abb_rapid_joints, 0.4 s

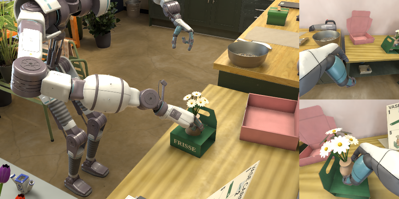R joints 102 51 -99 93 -136 24 -78, 865 -172 107, 18 64 -75, 96 -27 0, 39, tips 22 16 154, 21 95 155, 9 56 79. L joints 33 108 -36 127 82 -11 56, 549 396 199, 7 -54 -84, -99 -14 1, 47, tips 21 -12 153, 21 -104 155, 9 -54 93. Torso joints 473. Base. Camera 1254 -1212 918, -43 74 -53, 87 49 -2
T_ROB_R: MoveAbsJ [101.9,51.0,-99.5,92.7,-135.7,24.2,-78.5], vmax, fine, tool0;
T_ROB_R: g_MoveTo 39.3;
T_ROB_R: Set_thumb [21.7,15.9,153.6];
T_ROB_R: Set_index [21.2,95.1,154.7];
T_ROB_R: Set_middle [8.7,55.9,78.6];
T_ROB_L: MoveAbsJ [32.9,107.7,-36.0,126.7,81.8,-11.1,56.0], vmax, fine, tool0;
T_ROB_L: g_MoveTo 46.8;
T_ROB_L: Set_thumb [21.3,-11.9,153.2];
T_ROB_L: Set_index [21.0,-103.9,154.8];
T_ROB_L: Set_middle [8.6,-54.2,92.5];
Set_torso [472.7];
Set_base [0.0,0.0,0.0];

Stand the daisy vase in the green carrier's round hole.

T_ROB_R: MoveAbsJ [100.0,50.6,-98.7,91.8,-137.6,23.6,-77.5], vmax, fine, tool0;
T_ROB_R: g_MoveTo 23.7;
T_ROB_R: Set_thumb [24.8,34.9,151.5];
T_ROB_R: Set_index [24.0,76.5,151.8];
T_ROB_R: Set_middle [8.7,56.0,78.6];
T_ROB_L: MoveAbsJ [32.8,107.7,-36.1,126.7,81.6,-11.0,56.0], vmax, fine, tool0;
T_ROB_L: Set_thumb [21.3,-11.8,153.2];
T_ROB_L: Set_middle [8.6,-54.2,92.6];
Set_base [0.0,-0.1,0.0];
